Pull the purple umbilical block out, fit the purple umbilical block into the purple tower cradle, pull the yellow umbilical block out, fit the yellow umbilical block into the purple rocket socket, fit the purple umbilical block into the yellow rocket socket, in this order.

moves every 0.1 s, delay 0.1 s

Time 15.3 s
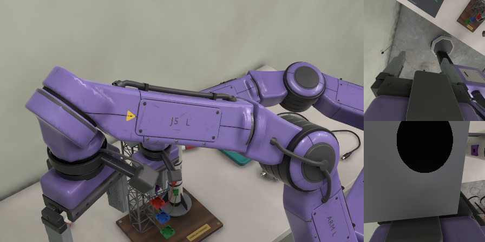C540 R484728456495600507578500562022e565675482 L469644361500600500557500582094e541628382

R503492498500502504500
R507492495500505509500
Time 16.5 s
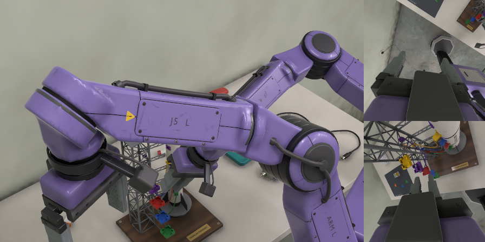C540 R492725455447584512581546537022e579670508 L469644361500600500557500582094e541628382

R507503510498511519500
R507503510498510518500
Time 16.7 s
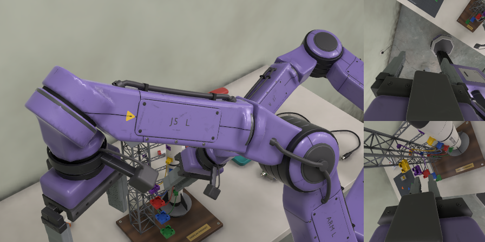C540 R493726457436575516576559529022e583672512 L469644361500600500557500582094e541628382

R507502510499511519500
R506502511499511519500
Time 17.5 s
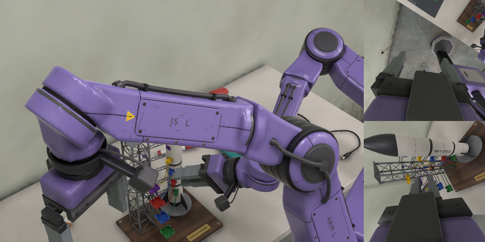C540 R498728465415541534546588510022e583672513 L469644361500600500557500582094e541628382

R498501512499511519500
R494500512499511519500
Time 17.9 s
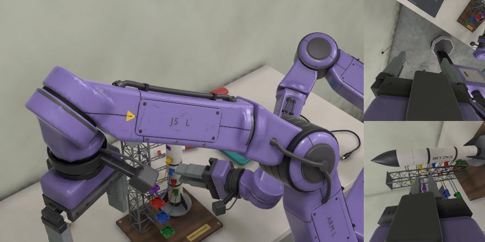C540 R497728470413517546521598503022e577673506 L469644361500600500557500582094e541628382

R488499512499509516500
R489499511499507512500
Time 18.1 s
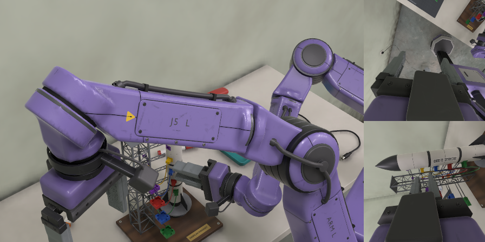C540 R494728472415508552510600501022e574674502 L469644361500600500557500582094e541628382

R491500509499505508500
R492500508500503504500
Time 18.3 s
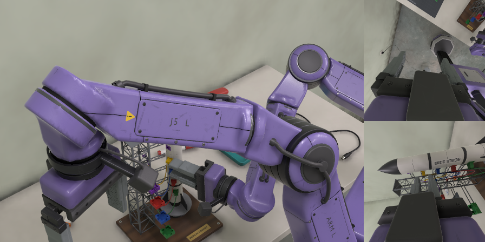C540 R492728474417502555502600500022e572676500 L469644361500600500557500582094e541628382

R493500506500501502500
R495500504
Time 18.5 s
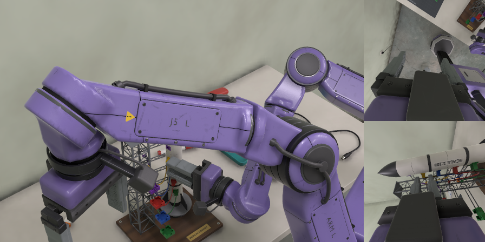C540 R491727475418500557500600500022e572676500 L469644361500600500557500582094e541628382

hold
hold
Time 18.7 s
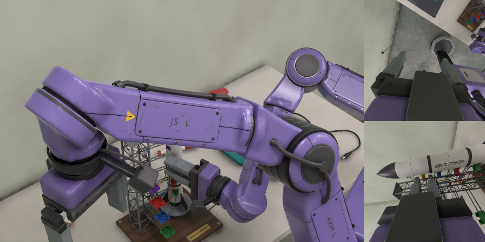C540 R490728476418500557500600500022e572677500 L469644361500600500557500582094e541628382

hold
R500500500500500500478
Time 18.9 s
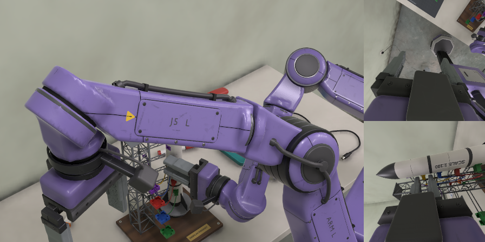C540 R490728476418500557500600500022e572677501 L469644361500600500557500582094e541628382

hold
hold
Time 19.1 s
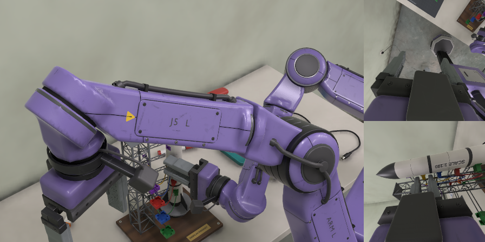C540 R490727476418500557499600500007e572677501 L469644361500600500557500582094e541628382

hold
hold
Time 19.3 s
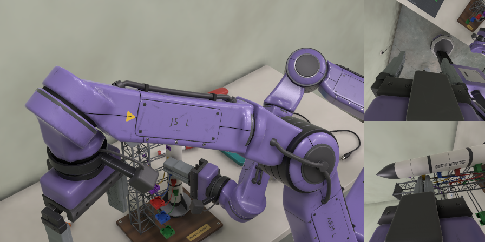C540 R490727476418500557499600500007e572677500 L469644361500600500557500582094e541628382

hold
hold
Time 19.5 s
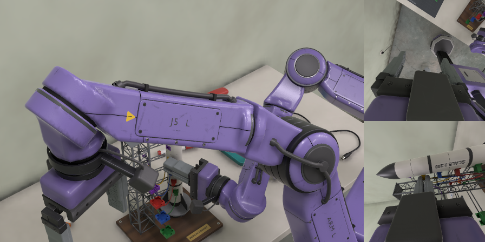C540 R490727476418500557499600500007e572677500 L469644361500600500557500582094e541628382

R499500499
R499500498
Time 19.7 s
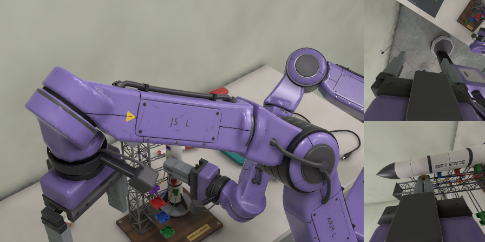C540 R490727476418499557499600500007e572677500 L469644361500600500557500582094e541628382

R497500495
R496500492
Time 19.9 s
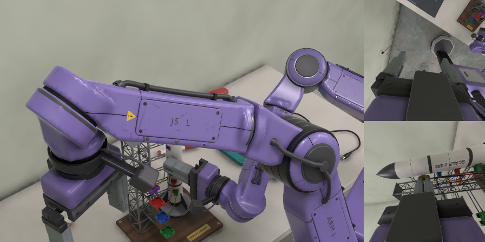C540 R490727476418500557499600500007e572677500 L470644362500600500557500582094e541628382

R495500491
R496500493
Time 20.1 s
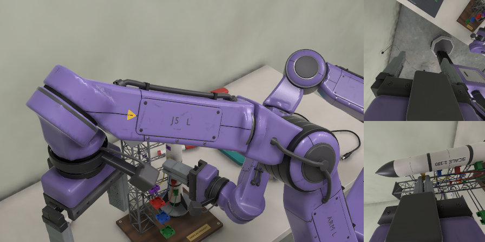C540 R489728474418500557500600500007e571677499 L469644361500600500557500582094e541628382

hold
hold
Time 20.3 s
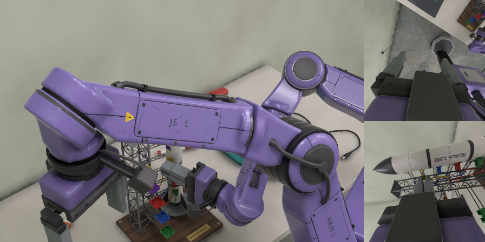C540 R488728473418500557500600500007e571677498 L469644361500600500557500582094e541628382

hold
hold
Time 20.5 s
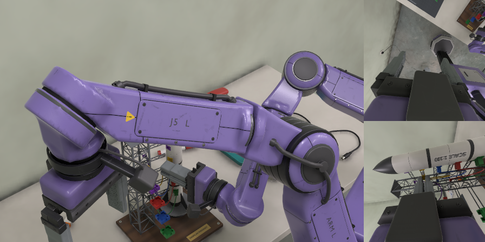C540 R488728473418500557500600500007e571677498 L469644361500600500557500582094e541628382

hold
R499497500500502500500
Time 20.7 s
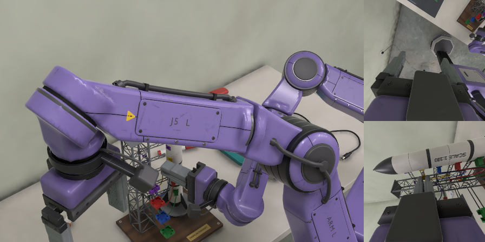C540 R488728473418500557500600500007e571677498 L469644361500600500557500582094e541628382

R499493501500504500500
R497486502500509500500
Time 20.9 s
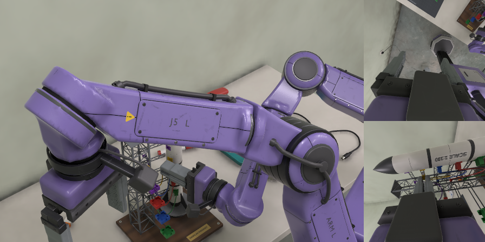C540 R488727473418500558500600500007e570677498 L469644361500600500557500582094e541628382

R496480503500513500500
R496479503500513500500
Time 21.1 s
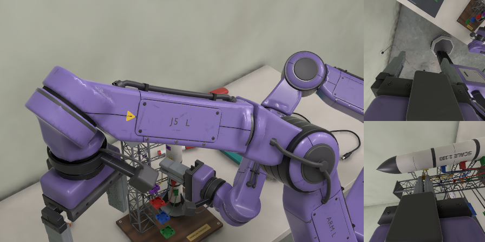C540 R487723474424500565500600500007e569675495 L469644361500600500557500582094e541628382

R498483504500511499500
R499489503500507499500
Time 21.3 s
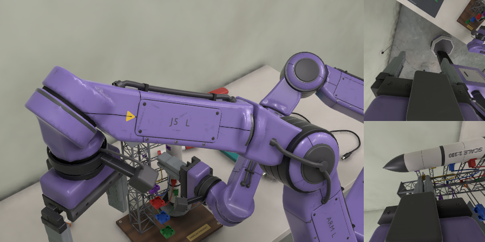C540 R487720475429500570500600500007e569674492 L469644361500600500557500582094e541628382

R500493502500504500500
hold
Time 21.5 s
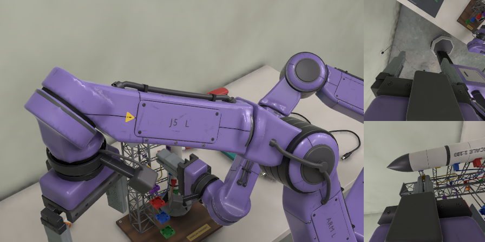C540 R487718475431500572500600500007e569673491 L469644361500600500557500582094e541628382

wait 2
R500500501
R501500502
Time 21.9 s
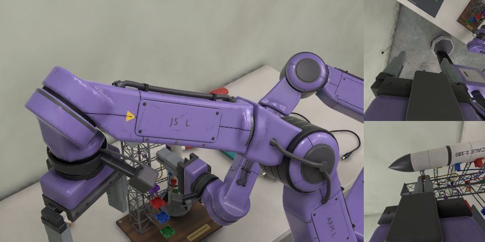C540 R487718475431500573500600500007e568673491 L469644361500600500557500582094e541628382

R502500504
R504500505
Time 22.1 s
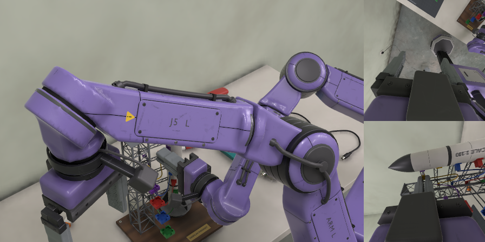C540 R487718476431500573500600500007e569673491 L469644361500600500557500582094e541628382

R505500506500501500500
R505500507
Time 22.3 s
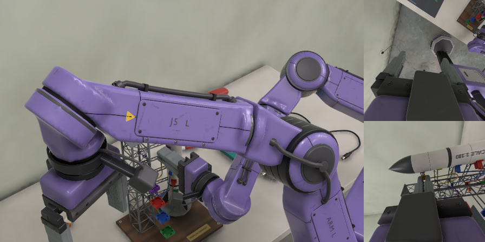C540 R487718476431500572500600500007e569672492 L469644361500600500557500582094e541628382

R505500507
hold
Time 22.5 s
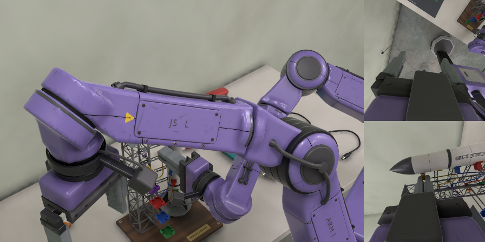C540 R488718477431500573500600500007e570672493 L469644361500600500557500582094e541628382

hold
hold
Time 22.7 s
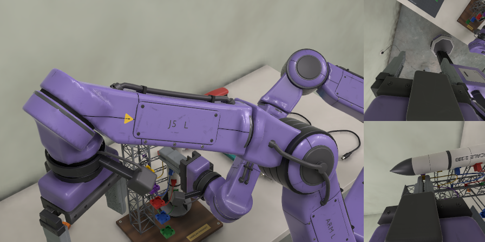C540 R488718477431500573500600500007e570672493 L469644361500600500557500582094e541628382

R500500501
R499500500500500500500
